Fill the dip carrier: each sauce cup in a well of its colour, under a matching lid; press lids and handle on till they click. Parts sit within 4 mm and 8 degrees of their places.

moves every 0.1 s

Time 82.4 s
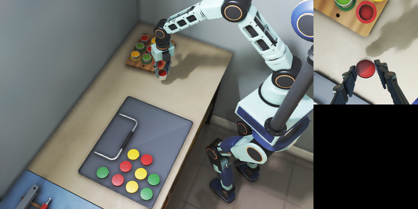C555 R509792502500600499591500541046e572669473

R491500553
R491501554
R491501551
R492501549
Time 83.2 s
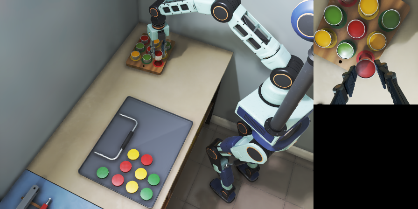C555 R504792537500600499591500541046e568685491

hold
R499499499
R500501499
R500508499
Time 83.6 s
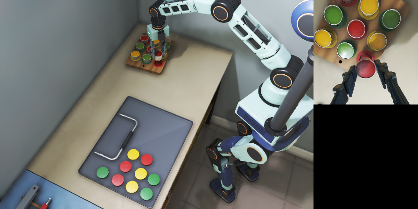C555 R504793537500600500591500541046e568685491

R500516499
R500523499
R500525499
R500521500
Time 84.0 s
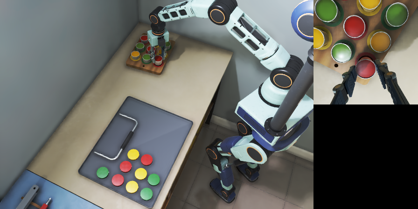C555 R504803536500600500591500541046e566689492

R500514500500500500516
R500507500
hold
hold
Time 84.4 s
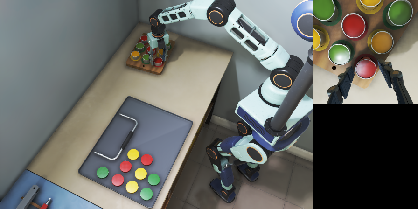C555 R504805536500600500591500541062e565691493

hold
hold
R500489500
R500478496
R500475481
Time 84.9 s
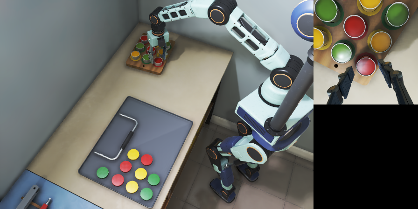C555 R504801536500600500591500541062e566688492

R499479463
R498487452
R499496447
R499500446
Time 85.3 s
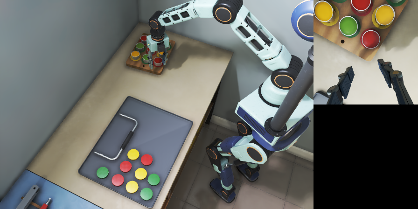C555 R503795517500600500591500541062e567678481

R499500445500499500500
R499500445
R499500445
R499500447
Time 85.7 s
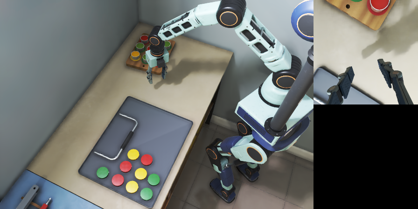C555 R502795492500600501591500541062e568672468

R499500447499499500500
R499500446
R499500447
R499500446500499499500
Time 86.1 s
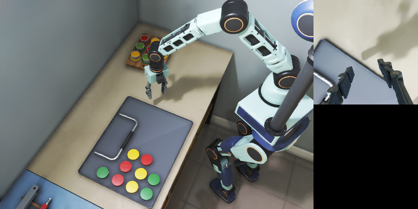C555 R502795469499600500591500542062e568669457

R499500447
R499500445499499500500
R499499446
R499500447
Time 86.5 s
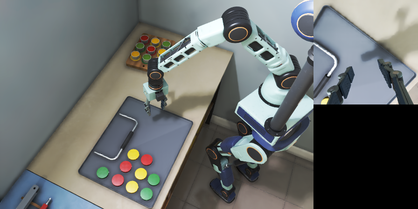C555 R501795445500600500590500543062e568669445

R499500446500499500500
R499500445
R499500447
R499500446
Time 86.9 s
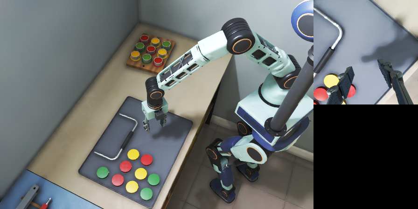C555 R500795421500600500590500544062e568671434

R499501445500499500500
R499502447
R499503447
R499506446
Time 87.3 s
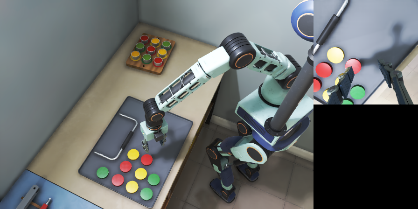C555 R499795397500600501589500545062e567677422

R500510448499499500500
R500513451
R499514454
R499511464
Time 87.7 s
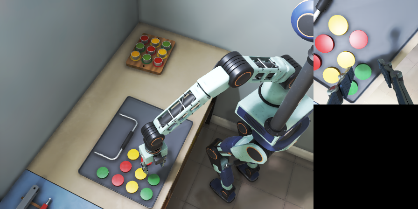C555 R499801376501600500589499546062e565686410

R500508477
R500503490
hold
hold
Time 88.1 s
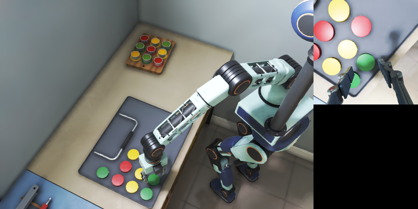C555 R498803369500600500589500546062e564690407

hold
R500506500
R500513500
R500518500
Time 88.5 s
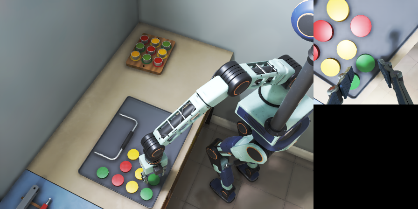C555 R499805369500600500589500546062e564691407

R500518500
R501516501
R500510500
R500506500
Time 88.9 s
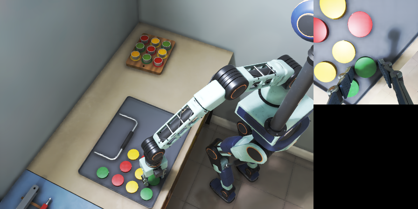C555 R499812370500600500589500546062e562695406

hold
hold
R500499500500500500487
hold
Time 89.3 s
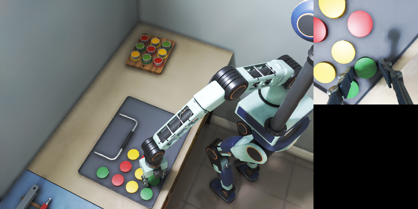C555 R499812369500600500589500546061e562695406

hold
hold
hold
hold
R500489500
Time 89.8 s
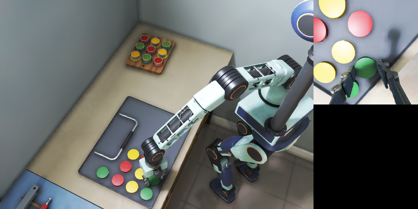C555 R499812369500600500589500546052e562695406

R500477502
R499465509
R498461519
R497467534
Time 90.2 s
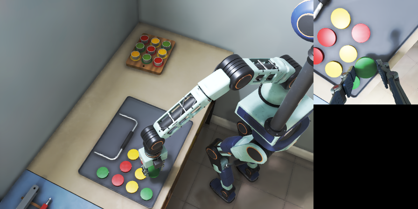C555 R498797375500600500589500546052e565686410

R497480546
R496492552
R495498552
R496500553501501500500
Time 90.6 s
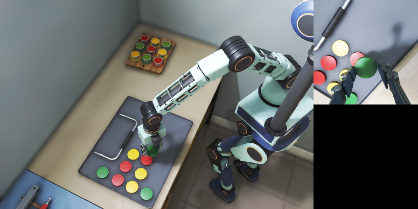C555 R497793398500600500589500546052e566677421

R496500554
R496500555
R496501554500501499500
R495501553
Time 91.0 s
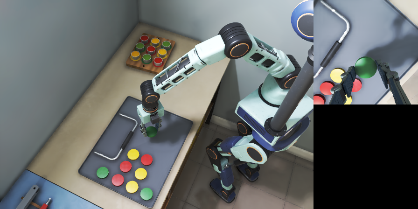C555 R495794422500600500590500544052e566674433

R495500554
R496500554
R496500555501501500500
R496501554
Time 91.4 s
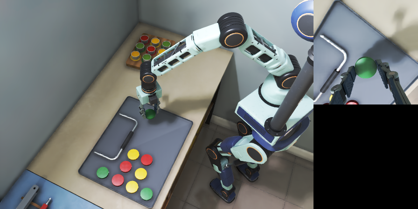C555 R494794443500600500590500544052e565673444

R496501554
R496501553500501500500
R496500555
R496500554
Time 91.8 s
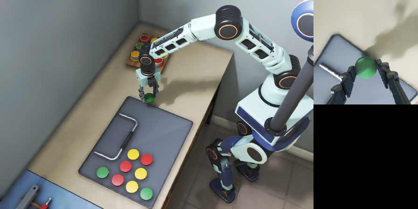C555 R493794469500600500590500543052e563674456

R495500553
R496501554
R496501554500501500500
R496501553
